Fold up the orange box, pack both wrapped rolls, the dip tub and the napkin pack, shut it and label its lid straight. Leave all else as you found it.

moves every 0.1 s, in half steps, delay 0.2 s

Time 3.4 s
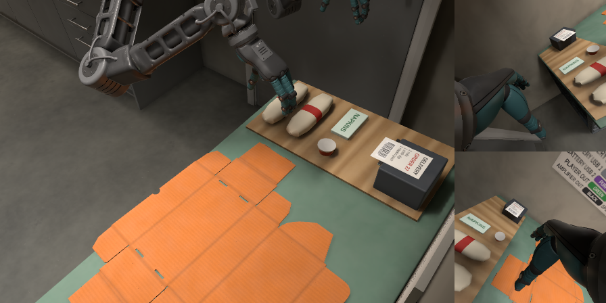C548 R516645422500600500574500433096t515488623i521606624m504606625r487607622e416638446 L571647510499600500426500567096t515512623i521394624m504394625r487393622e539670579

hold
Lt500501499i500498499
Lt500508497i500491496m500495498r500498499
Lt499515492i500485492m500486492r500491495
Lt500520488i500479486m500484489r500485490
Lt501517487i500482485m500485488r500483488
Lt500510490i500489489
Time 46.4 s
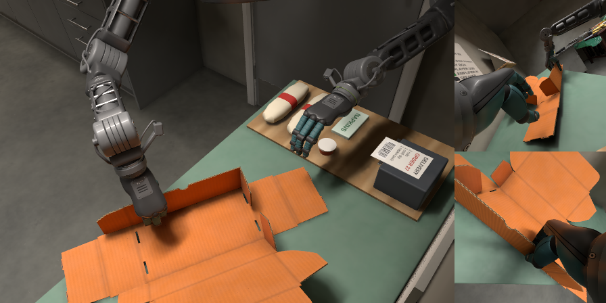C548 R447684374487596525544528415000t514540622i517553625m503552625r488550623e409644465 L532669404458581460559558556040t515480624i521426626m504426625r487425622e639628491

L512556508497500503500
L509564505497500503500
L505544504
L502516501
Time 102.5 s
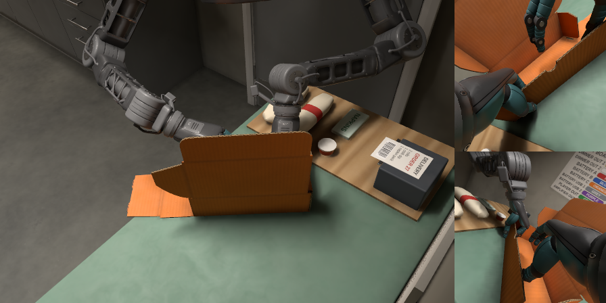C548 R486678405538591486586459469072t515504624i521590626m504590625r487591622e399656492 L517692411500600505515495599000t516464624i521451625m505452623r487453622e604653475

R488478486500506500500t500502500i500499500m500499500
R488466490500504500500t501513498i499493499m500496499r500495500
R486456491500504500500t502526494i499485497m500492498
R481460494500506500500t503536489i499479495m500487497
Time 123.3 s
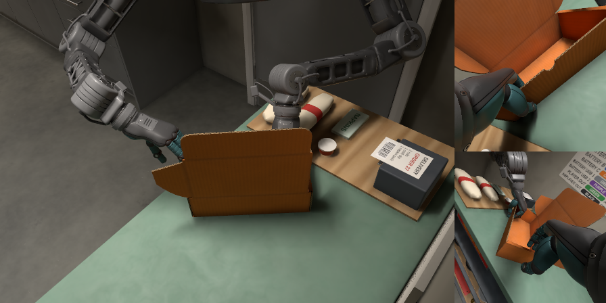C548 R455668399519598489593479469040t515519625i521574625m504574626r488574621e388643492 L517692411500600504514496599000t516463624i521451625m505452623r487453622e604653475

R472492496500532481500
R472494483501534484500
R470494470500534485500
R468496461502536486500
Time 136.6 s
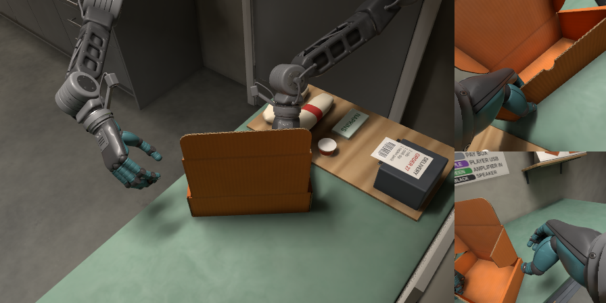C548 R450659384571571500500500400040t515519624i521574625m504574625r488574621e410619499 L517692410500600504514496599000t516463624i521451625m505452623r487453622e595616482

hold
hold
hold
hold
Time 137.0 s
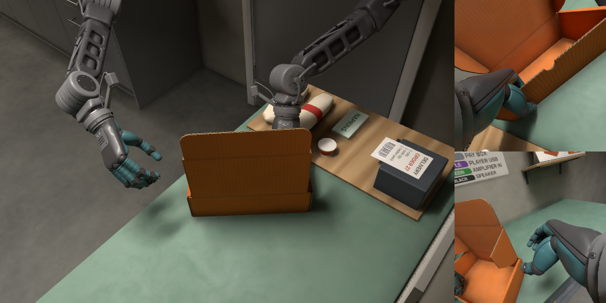C548 R450658384571571499499500400040t515519624i521574625m504574625r488574621e410618499 L517692410499600504514496599000t516463624i521451625m505452623r487453622e594615482

R502500501
R507500498500498500500 L512522508503500497500 B499499498
R515502492 L519522506503498497500 B497497496
R522502488500498500500 L529522502 B495495493
R532500485501496498500 L535522500502496499500 B494494491
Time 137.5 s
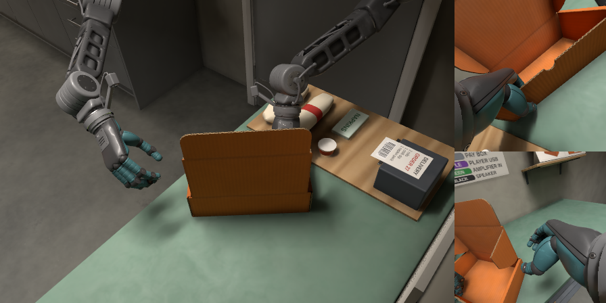C548 R451658384570571500500500400040t515519624i521574625m504574625r488574621e410618499 L517692410500600505514496599000t516463624i521451625m505452623r487453622e594615482

R537500480501496498500 L542522498502494499500 B493493488
R546500474500494500500 L549522496501494496500 B492492486
R552502472500494500500 L554522496501494496500 B491490485
R555502471500494500500 L558522495503494497500 B490489484
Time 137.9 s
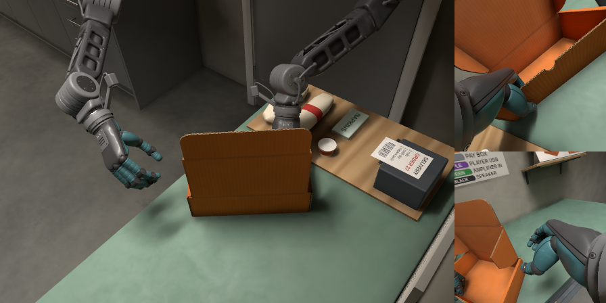C548 R451658384571570500500500400040t515519624i521574625m504574625r488574621e410618499 L517692410499600505514496599000t516463624i521451625m505452623r487453622e593614483

R557502470500494500500 L562522494503494497500 B490489483
R561502471500494500500 L564522495502494499500 B490488482
R562502469500494500500 L564522495502492499500e528490504 B490488482
R559502472500494500500 L562522496501492496500 B490488482
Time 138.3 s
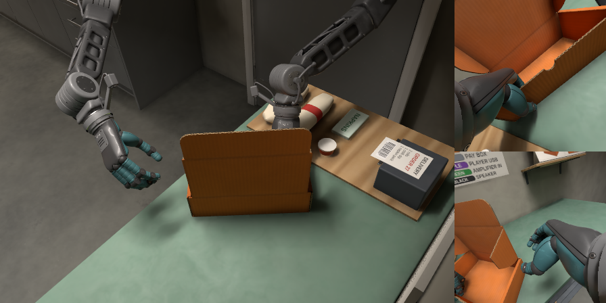C548 R451658384571570500500500400040t515519624i521574625m504574625r488574621e410617499 L517692410500600505514496599000t516463624i521451625m505452623r487453622e592612484

R557500471500494500500 L559520497501494496500 B491489483
R552500474499494502500 L555520498503494497500 B492490485
R549502477499494502500 L549520498503494497500 B493491487
R541502481500496500500 L544520501 B494492489
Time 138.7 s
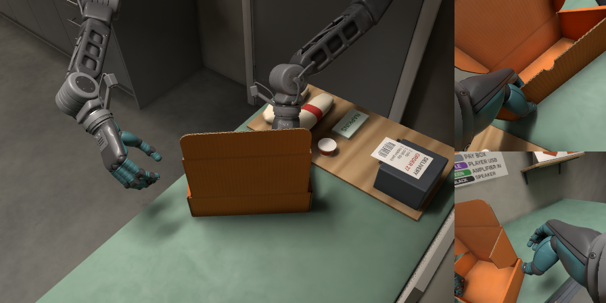C548 R450658384571570499499500400040t515519624i521574625m504574625r488574621e410615499 L517692410500600504514496599000t516463624i521451625m505452623r487453622e590609485

R531502487500496500500 L537520503501498498500 B496493490
R524500491 L530520505502498499500 B497495493
R514500494 L519520506 B497497496
hold
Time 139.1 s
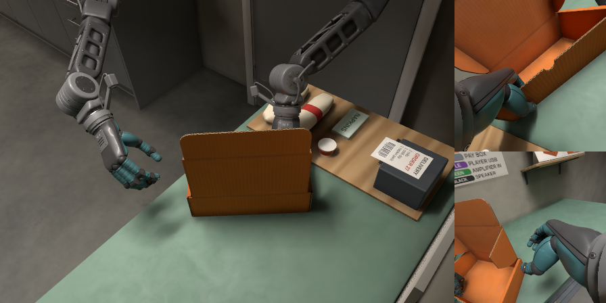C548 R450658384571571500500499400040t515519624i521574625m504574625r488574621e410613499 L517692410500600504514496599000t516463624i521451625m505452623r487453622e589608485

hold
hold
hold
hold
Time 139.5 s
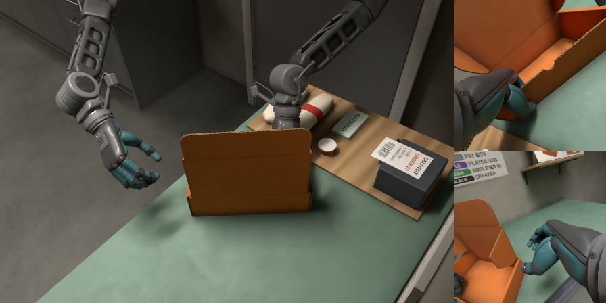C548 R451658384571571499500499400040t515519624i521574625m504574625r488574621e411613499 L517692410499600505514495599000t516463624i521451625m505452623r487453622e589608485

R496496513495494511500 L501502502500500500500t502481493i499511496m500503499
R490490526487488523500 Lt501500500i500501500m500501500
R488488532484486526500 L499502502t500502500i500498500m500498500r500498500
R489488528484486526500 L498496501t499504500i500495501m500496500r500495500
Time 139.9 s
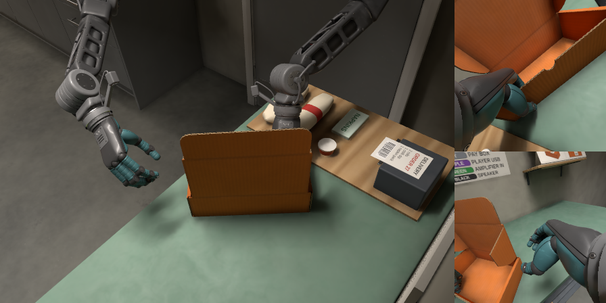C548 R449657387564577498504495400040t515519624i521574625m504574625r488574621e408614502 L517692410499600505514496599000t516464625i522450625m505451624r487453622e589608485

R489490528485486527500 L499470504t499508499i501486499m500491500r499484500
R489490528485486527500 L500440500t499520499i499475499m500482501r499475501
R490488526484486524500 L501422496t500528500i499468499m500471502r499465500
R490490526484486524500 L498422499t500524500i499473500m499469502r501473500
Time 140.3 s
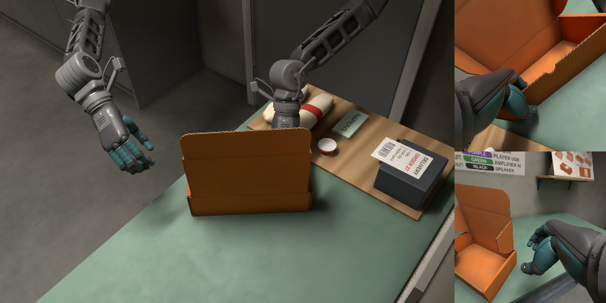C548 R446655393548588494516485403040t515519624i521574625m504574625r488574621e402616508 L517686411499600505514496599020t515474624i522437625m505442624r487438622e591606485

R487492528485486527500 L499440502t500514500i500484500
R487490529485486527500 L502458501t500505500m499489500r501493499e515482492
R489490530484486526500 L503472503t500501500
R489490528484488526500 L508478507
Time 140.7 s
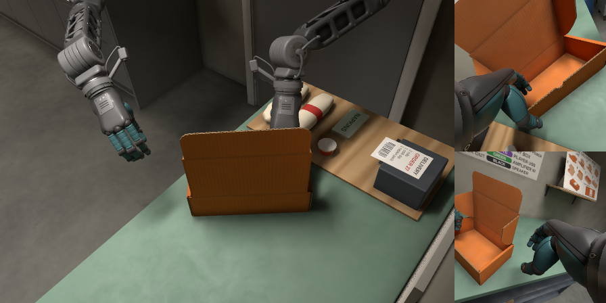C548 R442653399531594488530478407040t515519624i521574625m504574625r488574621e396616514 L517672411499600504514496599072t515497624i521410625m504411626r487411622e596602484

R489492528486488525500 L515480513
R490492526487486523500 L523478520
R495496517491490516500 L538470533
R498498506 L546466541
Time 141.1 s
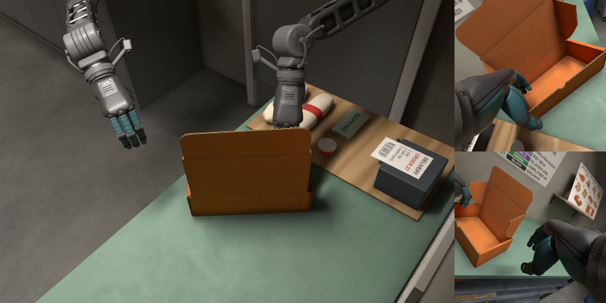C548 R439651404514597478543474414040t515519624i521574625m504574625r488574621e391615520 L521667414499600504514496599073t515497624i521409625m504410626r487409622e601599485

L533476529
hold
L498500501
hold
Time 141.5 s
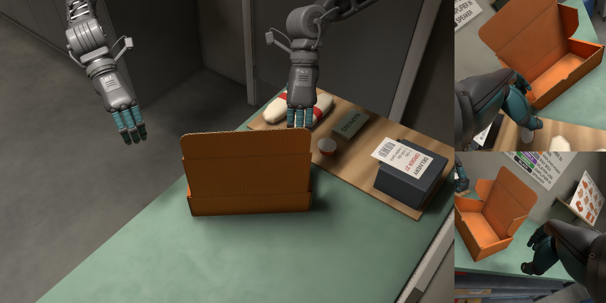C548 R439651405512597477545474415040t515519624i521574625m504574625r488574621e390615521 L527662419499600505514496599073t515497624i521409625m504410626r487409622e608595490

hold
hold
L501500498
R499500498
hold
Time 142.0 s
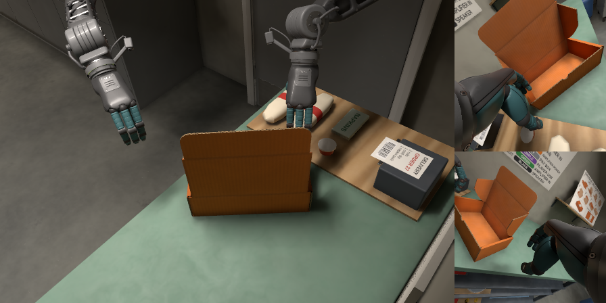C548 R439651405512597477545474415040t515519624i521574625m504574625r488574621e390615521 L527662419499600505514495599073t515497624i521409625m504410626r487409622e608595490

L501500498
hold
hold
L527504502502484501500
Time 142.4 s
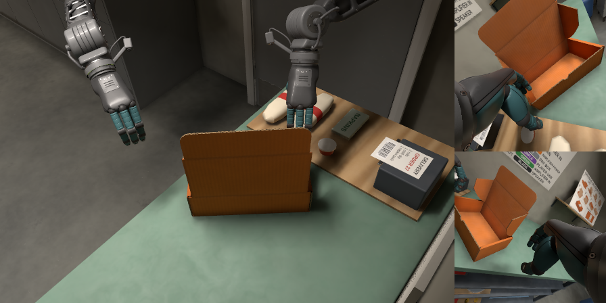C548 R438651404512597477545474415040t515519624i521574625m504574625r488574621e390615521 L527662419499600505514495599073t515497624i521409625m504410626r487409622e608595490

L553508506502470499500
L565508507502464499500
L563508507504464499500e519488514
L560508504504464499500e517486512
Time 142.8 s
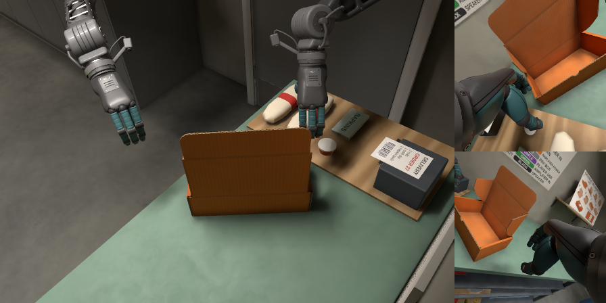C548 R439651404512597477545474415040t515519624i521574625m504574625r488574621e390615521 L536664420499600506496494600073t515497624i521409625m504410626r487409622e611594493

L555508504502468499500
L542516505502476499500
L528528504502484499500
L515542500501490498500
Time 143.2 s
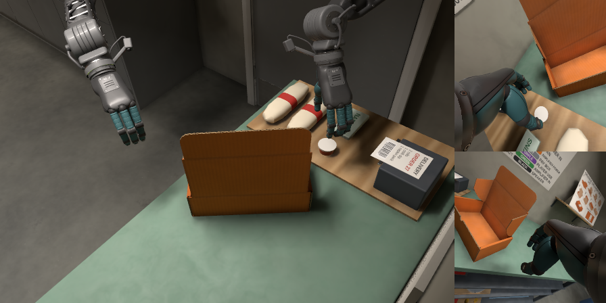C548 R439651404512597477545474415040t515519624i521574625m504574625r488574621e390615521 L548666421497600508473491596073t515497624i521409625m504410626r487409622e614592495

L504550499
R500500500 L499536502500500500500
hold
hold
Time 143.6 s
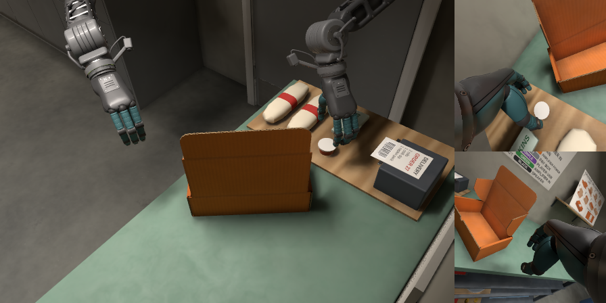C548 R438651404512597477545474415040t515519624i521574625m504574625r488574621e390615521 L550675421497600509469491595073t515497624i521409625m504410626r487409622e612595496

hold
L500500500
hold
L502512501
L501534502
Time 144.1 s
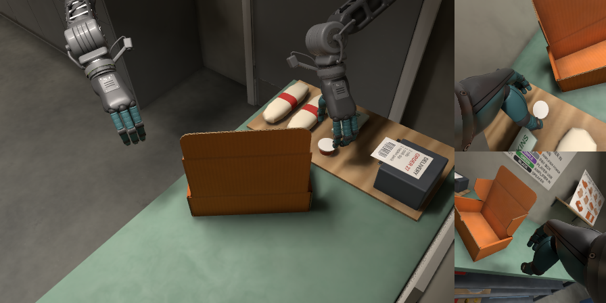C548 R439651404512597477545474415040t515519624i521574625m504574625r488574621e390615521 L550675421497600509469491595073t515497624i521409625m504410626r487409622e612595496

L498548506
L499550504
L500548500
L500544500
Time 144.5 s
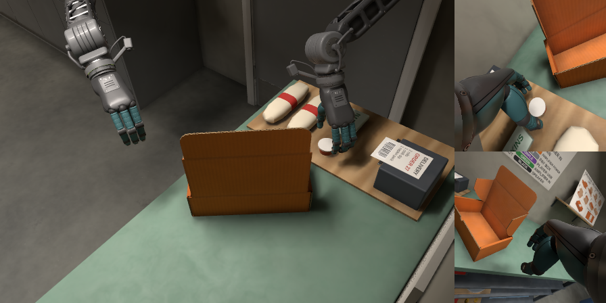C548 R439651404512597477545474415040t515519624i521574625m504574625r488574621e390615521 L550684422497600509469491595073t515497624i521409625m504410626r487409622e609599497

L500532500
L500516500
L500504500
Lm500498500
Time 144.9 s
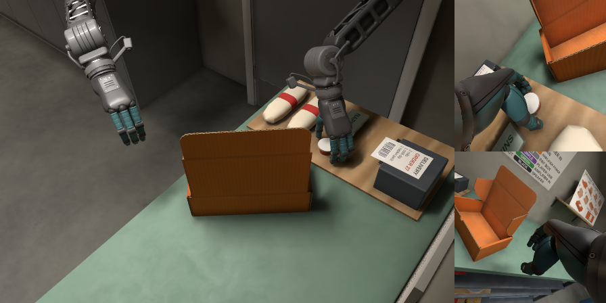C548 R439651404512597477545474415040t515519624i521574625m504574625r488574621e390615521 L550690422497600508469491595072t515497624i521409625m504411625r487409622e607602497

hold
Lt500488500i500512500m500512500r500512500
hold
Lt500489500i500512500m500512500r500512500
Lt500490500i500512500m500512500r500512500
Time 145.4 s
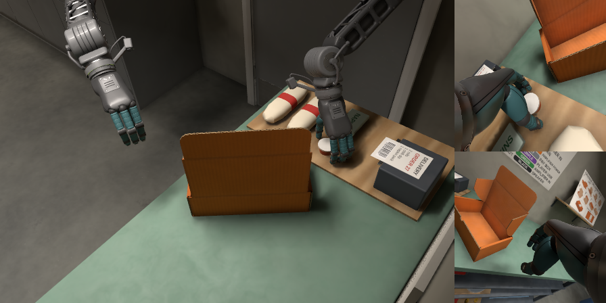C548 R439651404512597477545474415040t515519624i521574625m504574625r488574621e390615521 L550690422497600508469492595061t515492625i521415625m504416625r487415622e606602497

Lt500491500i500512500m500512500r500512500
Lt500491500i500512500m500511500r500512500
Lt500502500i500505500m500499500r500505500
Lt500496499i500502499m500500499r500503500
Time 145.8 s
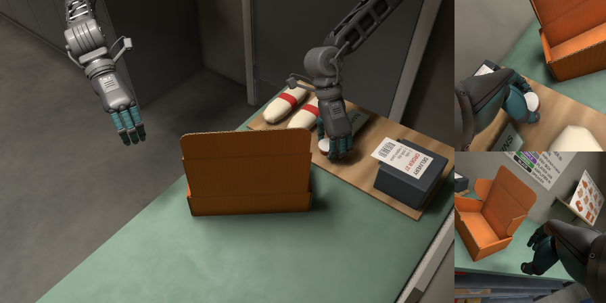C548 R439651404512597477545474415040t515519624i521574625m504574625r488574621e390615521 L550691422497600508469491595036t515481625i521429626m504431626r487430622e607602497

Lt500489498i499503499m500502499
Lt501486497i499504498
Lt501491498m500503499
Lt501491499i500507499m500506499r500503500
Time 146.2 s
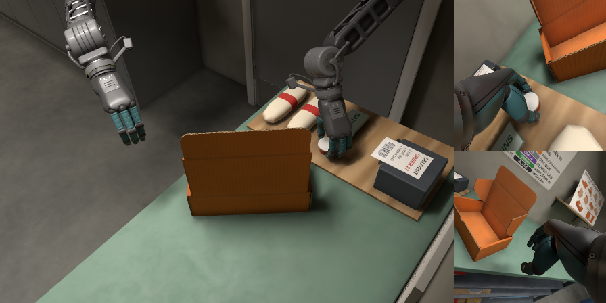C548 R439651404512597477545474415040t515519624i521574625m504574625r488574621e390615521 L550691422497600508469491595034t515479624i521430625m504431625r487435622e607602497

Lt500492499i500508499
Lt500491499r500502500
hold
L500476500t500489498e512486493
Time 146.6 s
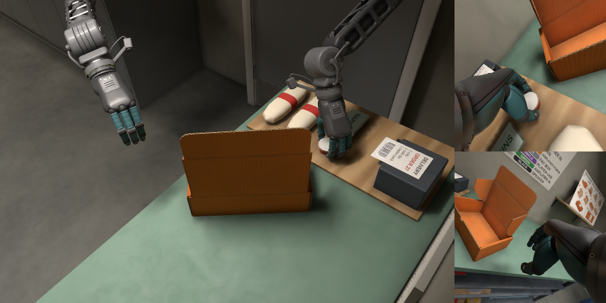C548 R439651404512597477545474415040t515519624i521574625m504574625r488574621e390615521 L550691422497600509469491595032t515479624i521431625m504432626r487437622e606602497

L500436500e525470493
L501408496t500488498e531462495
L499404498i500507498m501504498
L496418501t500487497i500508498m501505498
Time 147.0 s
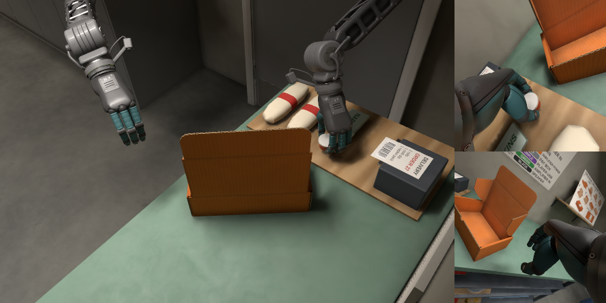C548 R439651404512597477545474415040t515519624i521574625m504574625r488574621e390615521 L550682422497600508469491595031t515478624i521432625m504432626r487438622e611597496

L494442500500502500500t500487497
L486462498500504500500m500505498
L478472495498504499500
L460482494496510499500
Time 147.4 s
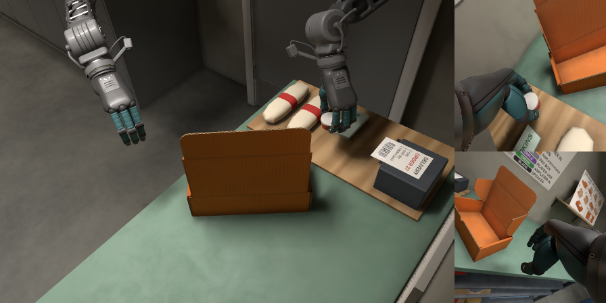C548 R439651404512597477545474415040t515519624i521574625m504574625r488574621e390615521 L549666422497600508470492595031t515478624i521432625m504432625r487438622e614592496

L440492492494516498500
L418500489490520499500
L402502485488524498500e451534470
L395502482490526499500e440532463
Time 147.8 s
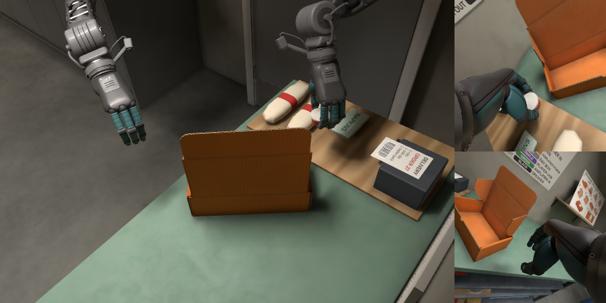C548 R439651404512597477545474415040t515519624i521574625m504574625r488574621e390615521 L538663420499600505479495598031t515477624i521432625m504432625r487438622e608597492

L394502476492522500500e433532460
L394504472496516499500e422532459
L395504468500512500500e415526457
L396504464502510501500e410518458
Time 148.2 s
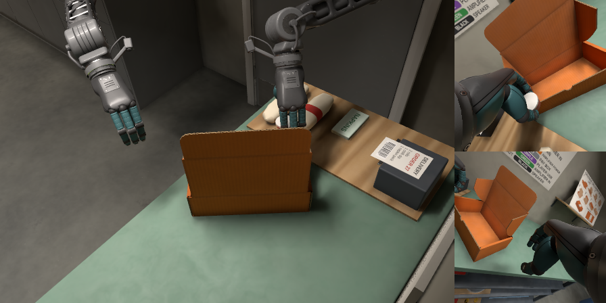C548 R439651404512597477545474415040t515519624i521574625m504574625r488574621e390615521 L516663416500600498496502600030t515477624i521432625m504432625r487438622e593604484

L399504463502510501500e408512459
L396504464502510501500e405508462
L396502464502508501500e404502466
L415502470502506501500e418496473
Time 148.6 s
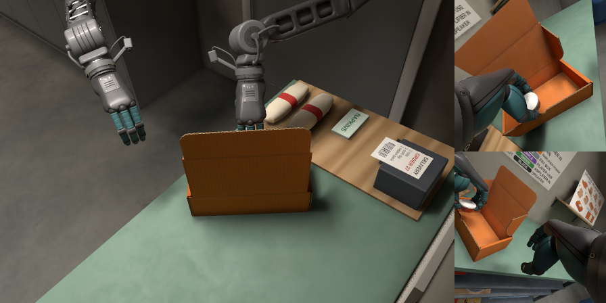C548 R439651404512597477545474415040t515519624i521574625m504574625r488574621e390615521 L493664408501600499504501600030t515477624i521432625m504432625r487438622e573607475

L448504480502504501500
L472508487504504501500
L480512490504502501500
L487524488508500500500
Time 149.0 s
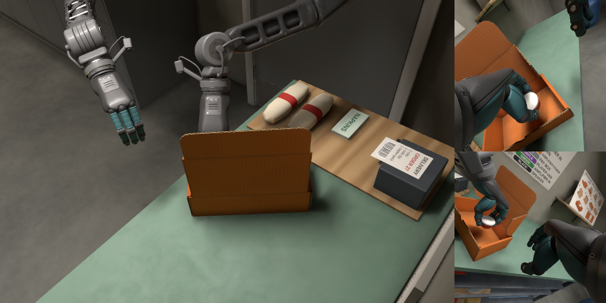C548 R438651404512597477545474415040t515519624i521574625m504574625r488574621e390615521 L477665403501600502508498600030t515477624i521432625m504432625r487438622e560606470

L494542486515500500500
L498554485517500499500t502487497
L500560487515500498500
L500562494511500499500
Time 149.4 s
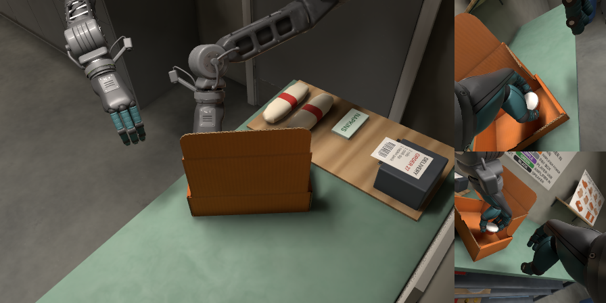C548 R439651404512597477545474415040t515519624i521574625m504574625r488574621e390615521 L475672400501599510509490599030t515477624i521432625m504432625r487438622e552605470

L501560498506500500500
L502556501504500499500
L501552502504500499500
L499538502
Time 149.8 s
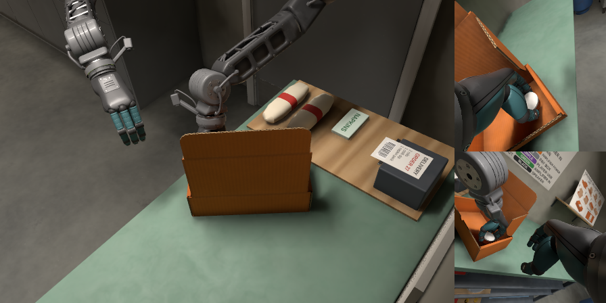C548 R439651404512597477545474415040t515519624i521574625m504574625r488574621e390615521 L475685399502598518509482598030t516477624i521432625m504433625r487438622e544605470

L500518500t500488497
hold
L501504502
hold
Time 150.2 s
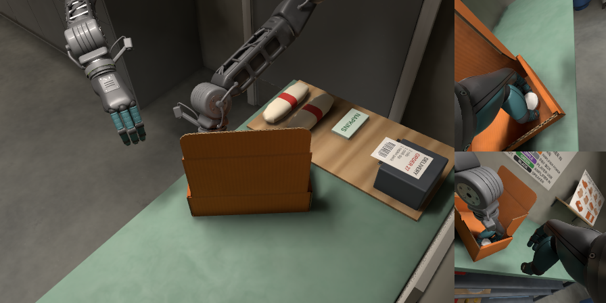C548 R439651404512597477545474415040t515519624i521574625m504574625r488574621e390615521 L475691399502598519509481598030t516479624i521433625m504433625r487438622e540605471

Lt500493499i500503499m500502499
Lt500501500i500501500m500501500
Lt500502500i500498500m500498500r500498500
Lt500503500i500495500m500495500r500495500
